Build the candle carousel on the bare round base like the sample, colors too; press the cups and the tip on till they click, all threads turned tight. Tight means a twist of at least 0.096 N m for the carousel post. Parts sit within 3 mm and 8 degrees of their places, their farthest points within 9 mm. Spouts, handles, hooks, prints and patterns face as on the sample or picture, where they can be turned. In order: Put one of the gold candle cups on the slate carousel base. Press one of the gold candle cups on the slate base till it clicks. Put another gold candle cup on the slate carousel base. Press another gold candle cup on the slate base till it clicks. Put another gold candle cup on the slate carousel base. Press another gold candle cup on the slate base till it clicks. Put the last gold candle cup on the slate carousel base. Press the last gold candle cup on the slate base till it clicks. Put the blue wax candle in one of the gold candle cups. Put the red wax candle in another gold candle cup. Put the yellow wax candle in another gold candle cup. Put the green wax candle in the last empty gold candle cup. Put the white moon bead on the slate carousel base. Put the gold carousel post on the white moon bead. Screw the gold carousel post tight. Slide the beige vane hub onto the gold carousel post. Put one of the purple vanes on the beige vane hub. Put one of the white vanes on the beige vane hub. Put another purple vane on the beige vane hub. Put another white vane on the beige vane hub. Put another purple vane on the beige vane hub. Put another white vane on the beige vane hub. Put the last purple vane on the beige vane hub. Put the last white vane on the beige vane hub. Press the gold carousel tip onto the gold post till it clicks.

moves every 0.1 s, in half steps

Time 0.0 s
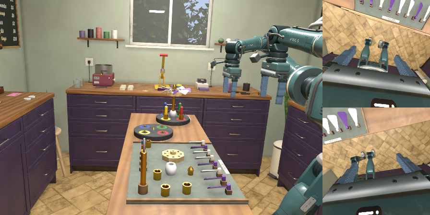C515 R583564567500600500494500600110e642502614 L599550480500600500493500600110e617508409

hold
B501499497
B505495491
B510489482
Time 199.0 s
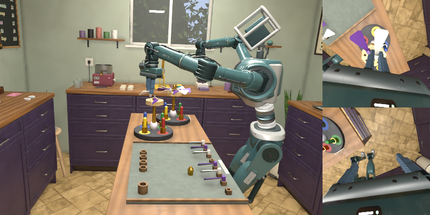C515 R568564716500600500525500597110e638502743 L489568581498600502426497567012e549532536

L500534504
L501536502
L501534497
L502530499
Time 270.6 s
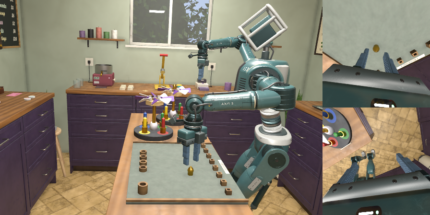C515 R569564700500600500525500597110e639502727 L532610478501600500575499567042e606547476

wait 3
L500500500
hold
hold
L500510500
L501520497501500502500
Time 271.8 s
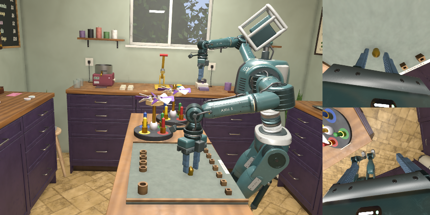C515 R569564700500600500525500597110e639502727 L532619478500600500575500566042e605547477

L500512500
hold
hold
L500500500500500500460
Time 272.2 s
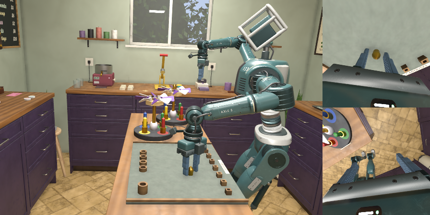C515 R569564700500600500525500597110e639502727 L532621478500600500575501566042e605547477

L500500500500500500460
L500500500500500500460
L500500500500500500467
hold
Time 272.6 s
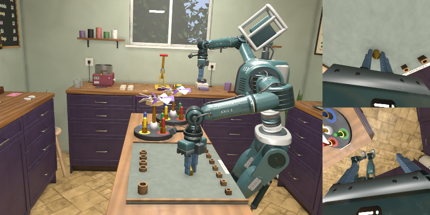C515 R569564700500600500525500597110e639502727 L532621478500600500575501566022e605547477

hold
L500498500
L499484503
L498466508
L491452527
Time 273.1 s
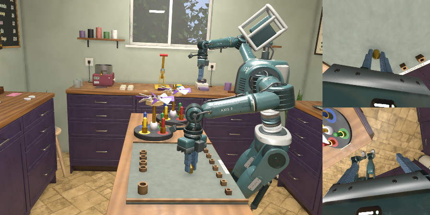C515 R569564700500600500525500597110e639502727 L532619478500600500575501566022e606547477

L483444548
L474442571
L471442585
L469446593502500499500
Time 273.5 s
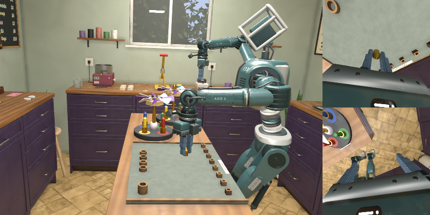C515 R569564700500600500525500597110e639502727 L528607489499600499575501566022e601547477

L468448596
L468448596
L468446596e437492523
Re500494500 L468448596e435486529
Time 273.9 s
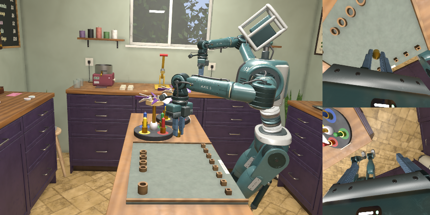C515 R569564700500600500525500597110e639502727 L522595509500600500575500567022e589546481

L468448596e431482536
L468448596
L468448596
L468448596
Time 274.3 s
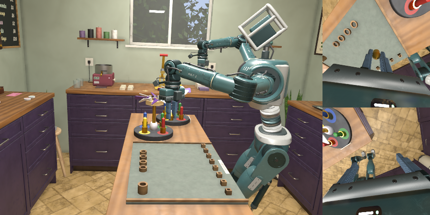C515 R569564700500600500525500597110e639501727 L514583532500600500575500566022e574543490

L470448595
L470448595501498502500
L467448594e441468568
L468448596
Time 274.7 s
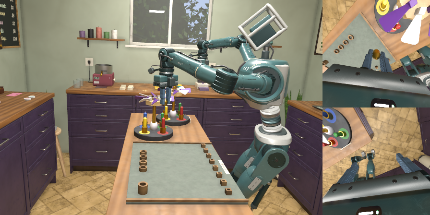C515 R569564700500600500525500597110e639501727 L507572552500600500574500567022e560537503

L468448596
L468450596
L468452596e464454589
L471458589e471450589
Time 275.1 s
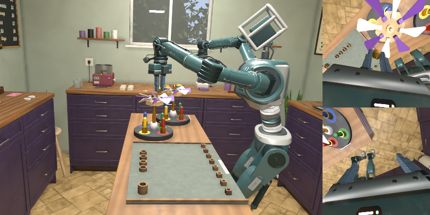C515 R569564700500600500525500597110e639501727 L500561572500600500574500567022e550530521

L475468580e477466583
L480488562e483488563
L484508543e490500540
L492524521
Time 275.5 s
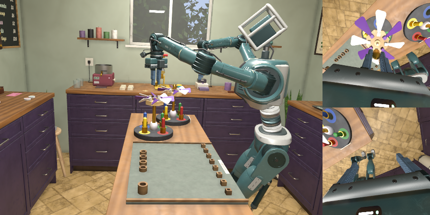C515 R569564700500600500525500597110e639501727 L496557586500600500574500567022e546525535

L497530507
L500520500
hold
hold
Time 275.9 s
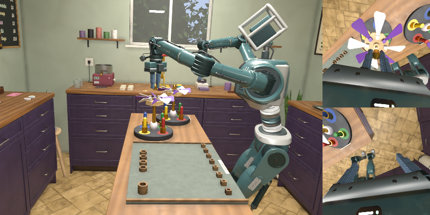C515 R569564700500600500525500597110e639501727 L495562587500600500574500567022e545527535

hold
hold
L500514500
L500528500499500498500
L500538500
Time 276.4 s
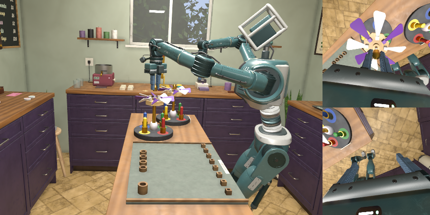C515 R569564700500600500525500597110e639501727 L495563587500600500574500567022e545529535

L502538499
L502536499
L500532500
L500532500
